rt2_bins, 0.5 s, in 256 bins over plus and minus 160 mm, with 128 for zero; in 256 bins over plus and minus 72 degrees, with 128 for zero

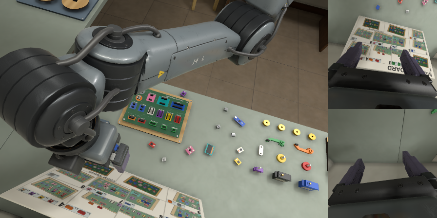R 416 -529 254, 28 -11 -95, -8 99 -14, 94. L 534 -54 325, 0 0 -100, 0 100 0, 94. Base. Camera 595 62 703, -45 -6 -89, -29 95 8

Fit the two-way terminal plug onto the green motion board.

0 107 121 110 108 93 118 0 128 128 128 128 128 128 0 128 128 128
